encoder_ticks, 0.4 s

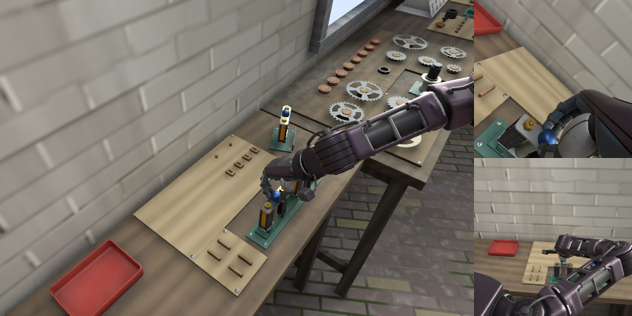R joints 101 41 -117 106 55 -50 72, 549 -114 972, 0 0 -100, 98 19 0, 15, tips 12 24 104, 20 51 105, 5 53 105, -8 36 47, -18 35 43. Torso joints 701. Base. Camera 263 254 1536, 53 -47 -70, -66 -75 1
3195,2515,714,3255,2669,1476,2864,15,12,24,104,20,51,105,5,53,105,-8,36,47,-18,35,43,701,0,0,2048

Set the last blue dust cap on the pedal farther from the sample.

3195,2515,713,3255,2669,1476,2864,25,12,20,104,20,57,105,5,58,105,-9,35,47,-18,34,43,700,0,0,2048
